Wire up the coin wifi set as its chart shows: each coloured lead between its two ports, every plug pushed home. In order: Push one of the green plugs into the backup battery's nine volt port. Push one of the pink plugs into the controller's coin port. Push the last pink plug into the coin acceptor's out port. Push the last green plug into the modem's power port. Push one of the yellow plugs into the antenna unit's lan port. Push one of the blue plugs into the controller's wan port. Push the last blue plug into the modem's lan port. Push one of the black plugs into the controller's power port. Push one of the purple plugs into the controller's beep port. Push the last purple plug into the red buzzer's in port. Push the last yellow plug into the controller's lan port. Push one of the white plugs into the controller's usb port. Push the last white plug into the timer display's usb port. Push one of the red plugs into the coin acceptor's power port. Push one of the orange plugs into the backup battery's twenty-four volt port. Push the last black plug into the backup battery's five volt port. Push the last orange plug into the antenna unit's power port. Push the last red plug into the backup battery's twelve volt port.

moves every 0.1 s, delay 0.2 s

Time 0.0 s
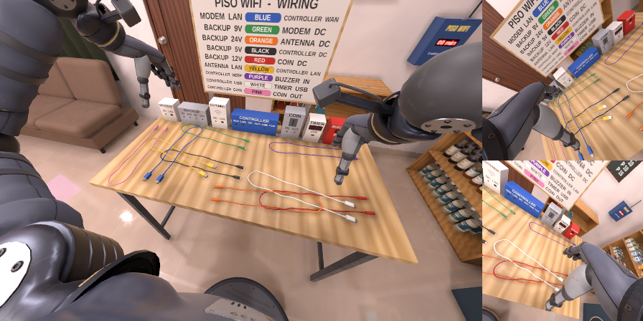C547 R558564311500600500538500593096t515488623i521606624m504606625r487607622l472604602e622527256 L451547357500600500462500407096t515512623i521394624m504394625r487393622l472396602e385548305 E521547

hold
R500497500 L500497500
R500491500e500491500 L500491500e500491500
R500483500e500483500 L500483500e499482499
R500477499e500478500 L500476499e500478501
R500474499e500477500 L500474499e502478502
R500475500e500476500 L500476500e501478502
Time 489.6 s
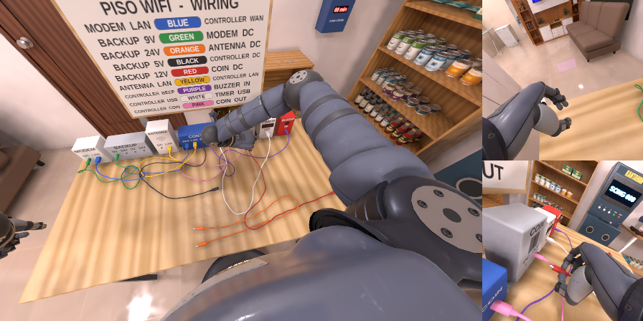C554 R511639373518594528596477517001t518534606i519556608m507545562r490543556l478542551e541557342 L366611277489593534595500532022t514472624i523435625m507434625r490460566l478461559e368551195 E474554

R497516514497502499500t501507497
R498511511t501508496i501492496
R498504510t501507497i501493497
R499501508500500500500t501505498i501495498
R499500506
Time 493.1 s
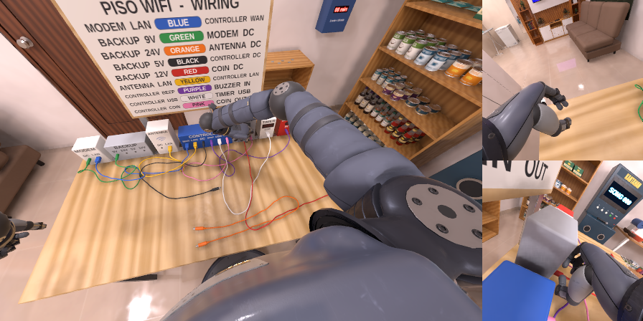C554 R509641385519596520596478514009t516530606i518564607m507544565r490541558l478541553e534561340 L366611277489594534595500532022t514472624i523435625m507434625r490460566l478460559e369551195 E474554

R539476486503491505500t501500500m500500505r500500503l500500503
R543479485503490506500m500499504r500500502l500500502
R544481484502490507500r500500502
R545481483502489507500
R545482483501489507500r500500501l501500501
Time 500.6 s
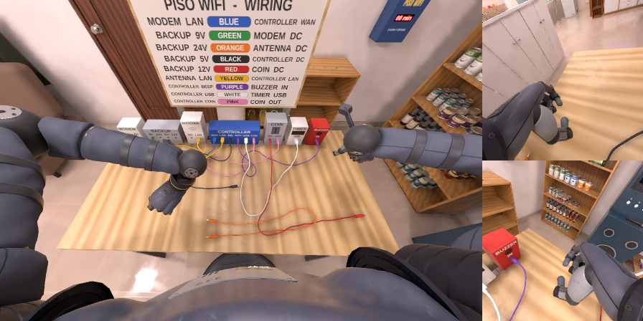C554 R598616341493594534598500519012t517528606i518566608m507543574r490540566l478539560e635547272 L445631303482597518572500569014t517474606i518435607m506456573r490460565l478461559e405551304 E494554

L549517486498480496500t500499500i500502500m499500500r500500499l500501500
L548516486499480496500i499497501m500500501r500500501
L547516487499481497500t500502501r500500501l500500501e524527503
L543514488499483497500e522526501
L533511491500487497500e515521499
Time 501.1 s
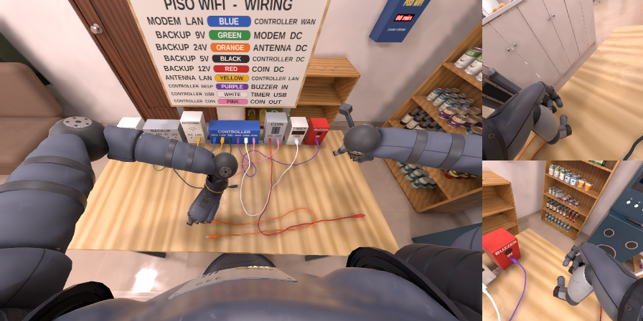C554 R598616341493594534598500519012t517528606i518566608m507543574r490540566l478539560e635547272 L470639294481598509543500590009t517471606i518437607m506457574r490460565l479461559e422563310 E494554

L522507494500491498500e509512499
L511504497500495498500e504504500
Le500501500
hold
hold
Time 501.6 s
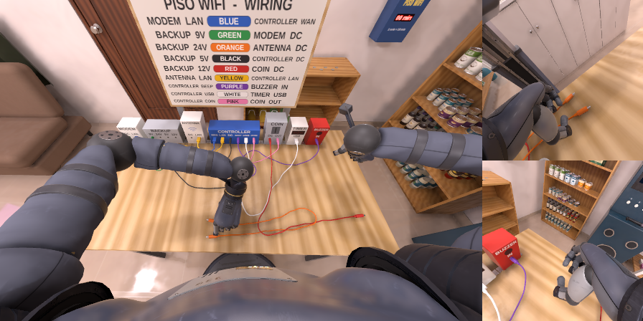C554 R598616341493594534598500519012t517528606i518566608m507543574r490540566l478539560e635547272 L486644290483599504523500597011t517472606i517435607m506456574r490460566l479461560e430572310 E494554

L494506502
L488513504500499500500
L484519505500497500500
L484520505500497500500
L490519504
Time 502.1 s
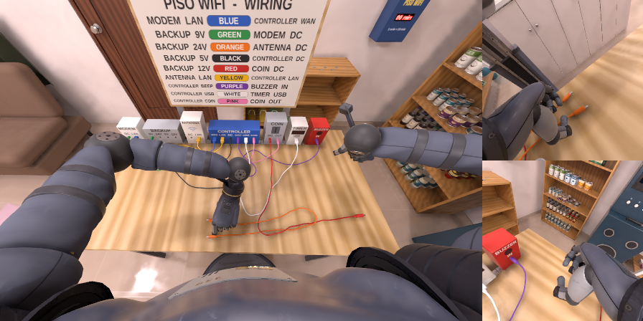C554 R598616341493594534598500519012t517528606i518566608m507543574r490540566l478539560e635547272 L483646291484599504523500597011t517472606i517435607m506456574r490460566l479461560e427573309 E494554

L497516501
L500512500
L500509500
L500505500
hold
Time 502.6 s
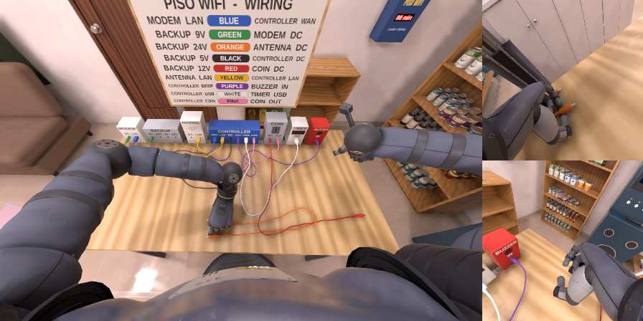C554 R598616341493594534598500519012t517528606i518566608m507543574r490540566l478539560e635547271 L479656292483599503520500598011t517472606i517435607m506456574r490460566l479461560e425577307 E494554

hold
Lt500496501i500504501
hold
Li501504501
L499503500t500497500i501505500
Li501505500
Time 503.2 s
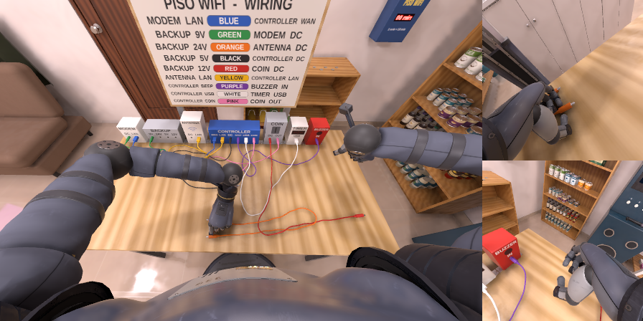C554 R598616341493594534598500519012t517528606i518566608m507543574r490540566l478539560e635547272 L479656292484599503520500598007t518469606i518437608m506456574r490460566l479461560e425577307 E494554

Li500505500
Lt500498501i500504501
Lt500501500i500501500
Lt500497498i500502498m500500498r500499498l500500498
Lt500494497i501505497m500500497r500500497
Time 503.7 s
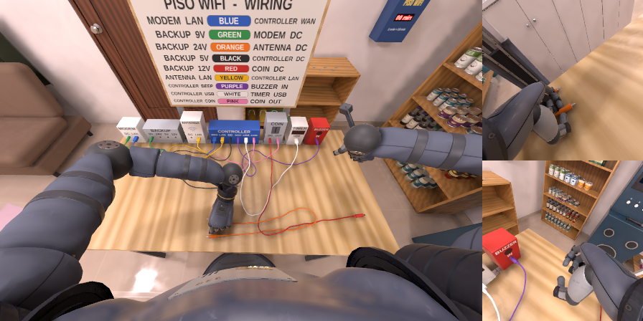C554 R598616341493594534598500519012t517528606i518566608m507543574r490540566l478539560e635547272 L479656292484599503520500598002t518467606i519443607m506456574r490460566l479461560e425578307 E494554

Lm500500497r500500497l501500497
Lt500494498i501506498m500500497r500500497
Lm500500497r500500497l501499497
Li501507498m500500497r500500497
Lm500500497r500500497l500500498
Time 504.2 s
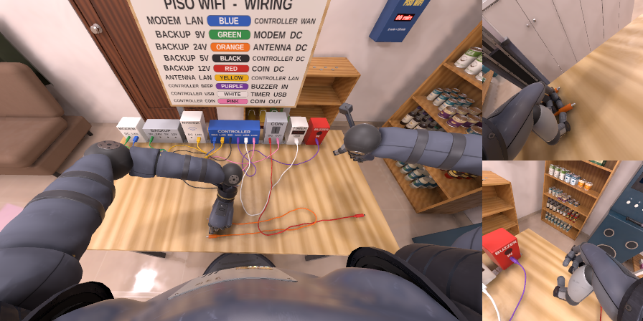C554 R598616341493594534598500519012t517528606i518566608m507543574r490540566l478539560e635547272 L479656292484599503520500598000t518465605i519443606m507456570r490460562l479461556e425578307 E494554

L500500500t501491496i502509496m500500497r500500497l500500498
L500496500t501490496i502510495m500500497r500499497l500500498
L498489501t501489495m500500497l500499498
L495481502500501500500t501492497i500507497m500500497
L487478505500503501500t501496498i500505498m500499498r499499499l500499499
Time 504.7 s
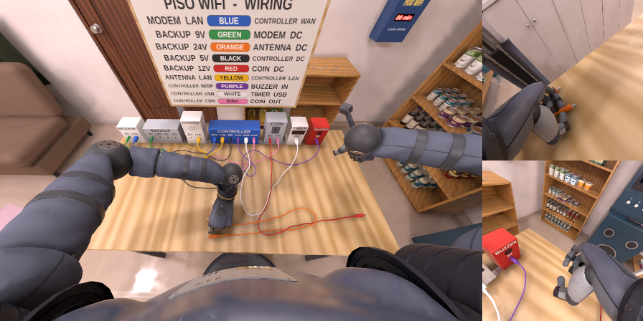C554 R598616341493594534598500519012t517528606i518566608m507543574r490540566l478539560e635547271 L479655292484599503520500598000t517465605i519444607m507456566r491459558l479460553e425576307 E494554

L477479509501505501500l500499499
L469481513501507501500m500499499r499499499
L464482516500508502500t501495498r500498499
L462485520500509502500
L462489523500510501500
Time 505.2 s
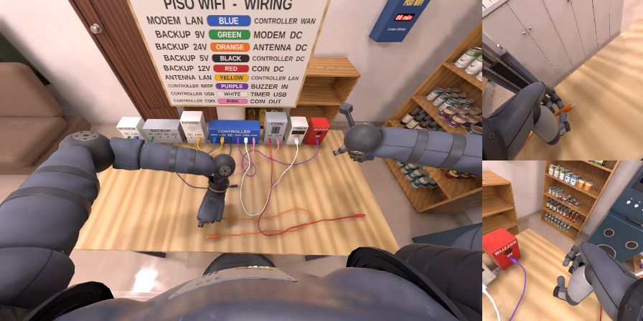C554 R598616341493594534598500519012t517528606i518566608m507543574r490540566l478539560e635547272 L470646296483598506527499596001t518465606i519444608m507455563r490458556l478458551e417569307 E494554

L463493526500510501500
L464495528500510501500
L464495530501510501500
L465495529501510501500
L465496529500509501500
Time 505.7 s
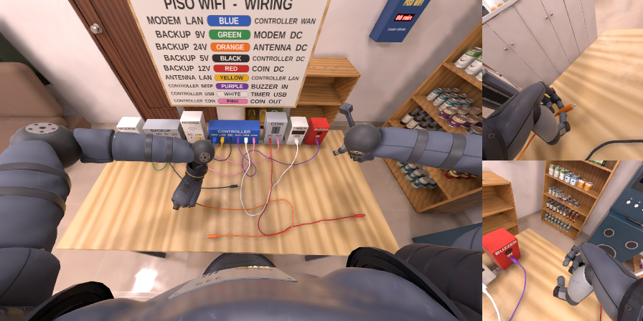C554 R598616341493594534598500519012t517528606i518566608m507543574r490540566l478539560e635547272 L451640309483598509543500590001t518465606i519444608m507455562r490457556l478458551e407561304 E494554

L464496529500510500500t501494497i501506496
L464496530500510500500t501495498i501505497
L464496530500510501500t501494498i501506497
L464496529501510501500t501492497i502507497e492489495
L465495529501510500500t501491496i502508496e495489497
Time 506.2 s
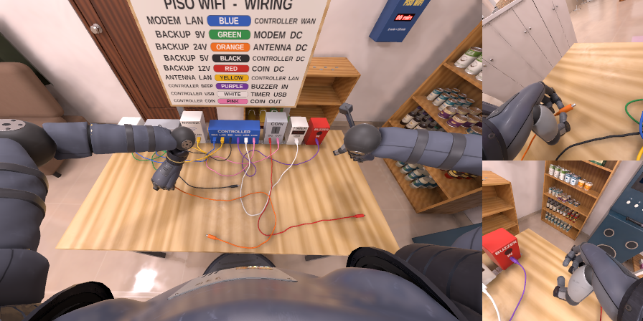C554 R598616341493594534598500519012t517528606i518566608m507543574r490540566l478539560e635547271 L432638325485598512559500581001t518465606i519444607m507455562r490457556l478458551e400556300 E494554

L466495529500510500500t501490495i502509494
L466496529500510500500t501489494i501511493
L469498527501512501500t502489494
L474497525501514501500
L480498523501516500500
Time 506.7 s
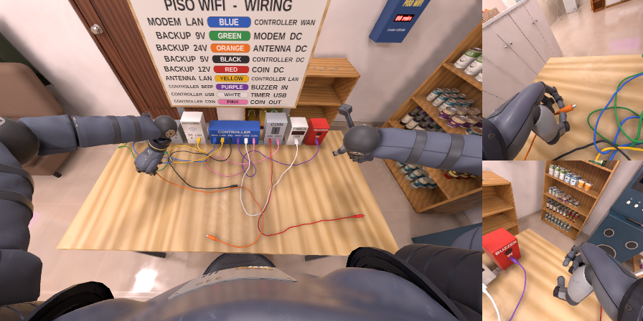C554 R598616341493594534598500519012t517528606i518566608m507543574r490540566l478539560e635547272 L414636341487598514573500569000t517465606i521444607m507455562r490457556l478458551e397552298 E494554

L485499521501518500500
L488499519500519500500
L489499519500519500500
L490500519501519501500t502493497i499508496
L492501518501518502500t502494498i499507497
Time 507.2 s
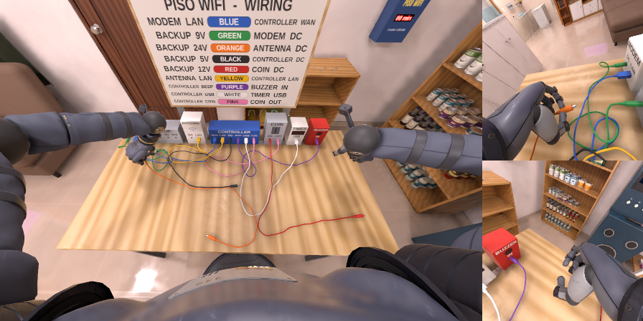C554 R598616341493594534598500519012t517528606i518566608m507543574r490540566l478539560e635547272 L403635355492598518591500541000t517464605i521444607m507455562r490457556l478458551e395550297 E494554

L496502516501517505500t502493497i500508496
L502503515502516509500t501493497i501507496
Re500501500 L507505514503514511500t501495498i501505497e508509507
L509505512504512512500e509513507
L508505509504510511500t501494497
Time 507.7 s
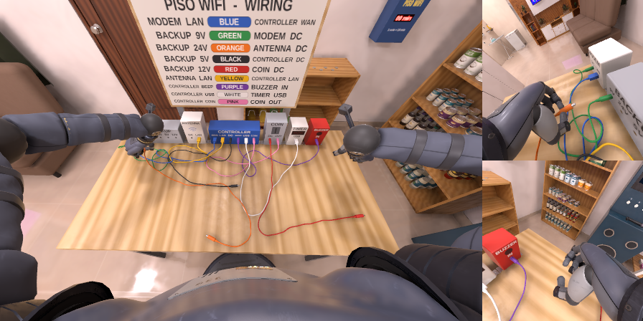C554 R598616341493594534598500519012t517528606i518566608m507543574r490540566l478539560e635547272 L401636363491597521599506513001t518465606i519444608m507455562r490457556l478458551e396550298 E494554

L505503507503508508500t501495497
L503502504502505505500
Lt500495498
hold
hold
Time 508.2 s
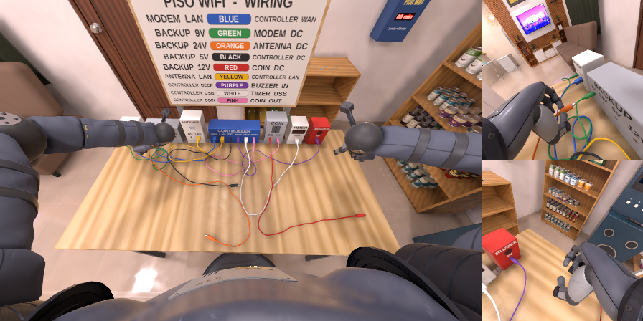C554 R598615341493594534598500519012t517528606i518566608m507543574r490540566l478539560e635547271 L404637368479593529597523497001t519466606i519444608m507455562r490457556l478458551e400552301 E494554

hold
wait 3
L499500499
hold
hold
hold
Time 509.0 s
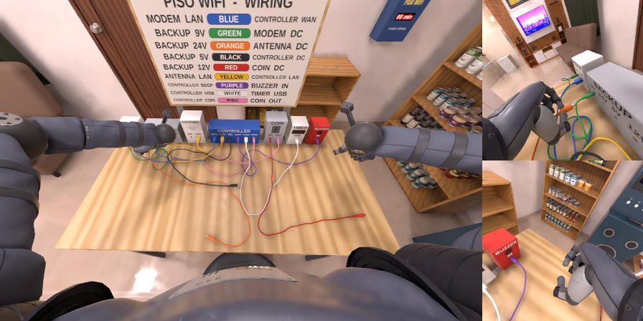C554 R598615341493594534598500519012t517528606i518566608m507543574r490540566l478539560e635547271 L403637368479593529597523497001t518466606i519444608m507455562r490457556l478458551e400552300 E494554

L500502507498500500500
L500505515496500500500
L502509520494500500500
L501511522493500500500
L501515520494500500500t500494497
L501516515496500500500
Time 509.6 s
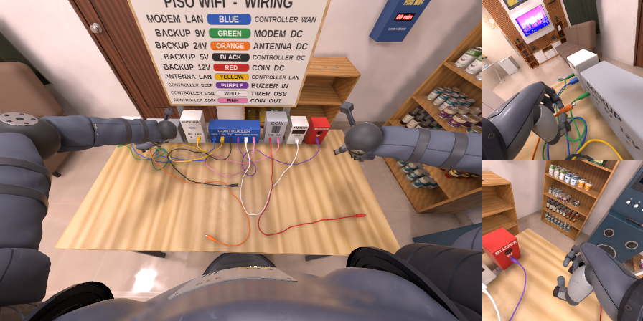C554 R598615341493594534598500519012t517528606i518566608m507543574r490540566l478539560e635547271 L403639373479595524597523496001t518466606i519444608m507455562r490457556l478458551e404555303 E494554

L501512511t500493496i501507496
L500504510t501494497i501505497
L500500508t501495498
L500500506
L500500505
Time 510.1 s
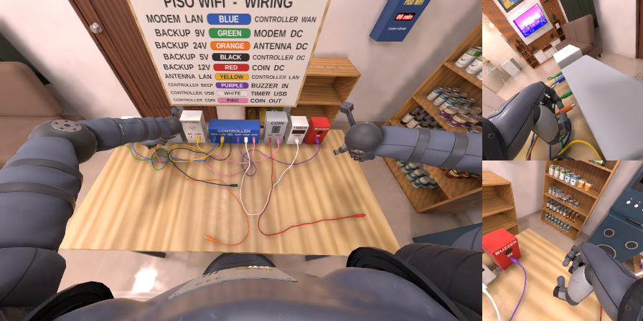C554 R598615341493594534598500519012t517528606i518566608m507543574r490540566l478539560e635547271 L404645381479596518597522494001t518465606i519444608m507455562r490457556l478458551e414562307 E494554

L500500504
hold
Lt501494497i501506497
Lt501492496i501507496
Lt501491496i501508495
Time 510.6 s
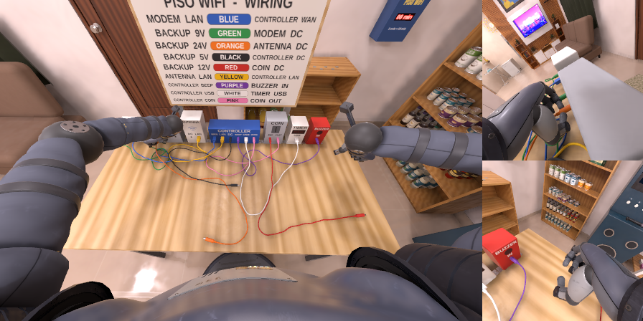C554 R598615341493594534598500519012t517528606i518566608m507543574r490540566l478539560e635547271 L404645383479596518597522494001t518466606i519444608m507455562r490457556l478458551e416563308 E494554

Lt502488494i502511493
Lt503483490i504516489m500500501r500500501
Lt503481489i503518488
L502499503
L502499505t503483491i503517490m500500499r500500499
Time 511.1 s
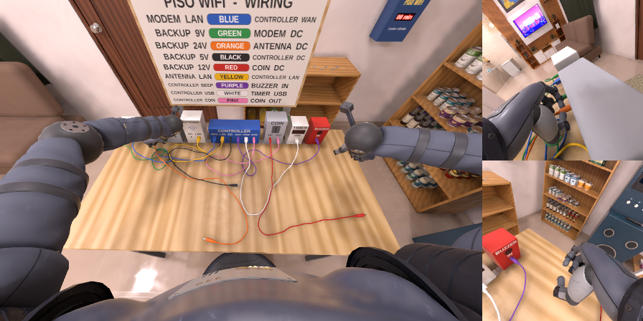C554 R598615341493594534598500519012t517528606i518566608m507543574r490540566l478539560e635547271 L404645383479596518597522495000t518464605i520444607m507455563r490457556l478458551e416563308 E494554

L502499507t503483490i503517488
L502500508t504482489i504518487
L502500508
L502500509
L502500510
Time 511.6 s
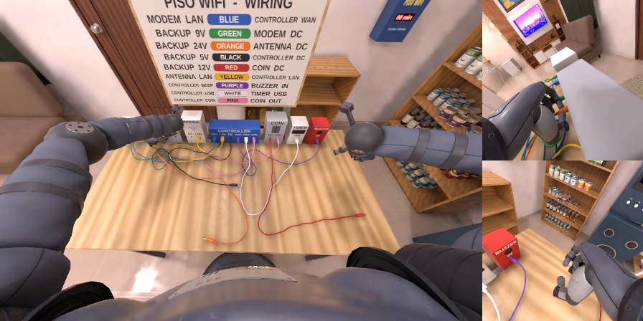C554 R598615341493594534598500519012t517528606i518566608m507543574r490540566l478539560e635547272 L404645385479596518597523495000t516464605i519444608m507455562r490457556l478458551e418564309 E494554

L502500510
L502500508
hold
hold
hold
